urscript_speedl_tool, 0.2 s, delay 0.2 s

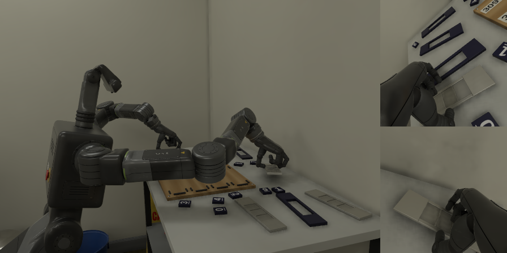R 298 376 1060, 1 100 1, 98 -1 -17, 28, tips 16 18 107, 17 77 108, 6 44 70, -10 41 62, -21 40 56. L -111 375 1351, 0 100 0, -97 0 -26, 37, tips 15 -11 113, 15 -82 114, 6 -43 74, -10 -40 66, -22 -39 60. Base. Camera 404, -1 19 98, 100 3 0

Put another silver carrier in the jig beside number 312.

speedl(in_tool([-0.076, -0.275, -0.012, 0.01, 0.01, -0.40]), a=5) # right
rq_move(222) # right
set_thumb([-0.001, 0.006, 0.000]) # right
set_index([0.000, -0.005, 0.000]) # right
set_middle([0.000, 0.000, -0.005]) # right
set_ring([0.000, 0.002, -0.007]) # right
set_little([-0.002, 0.000, -0.005]) # right
speedl(in_tool([0.001, 0.001, -0.001, 0.00, 0.00, 0.00]), a=5) # left
rq_move(156) # left
set_thumb([0.000, 0.000, 0.000]) # left
set_index([0.000, 0.000, 0.000]) # left
set_middle([0.000, 0.000, 0.000]) # left
set_ring([0.000, 0.000, 0.000]) # left
set_little([0.000, 0.000, 0.000]) # left
set_base([0.000, 0.000, 0.00])
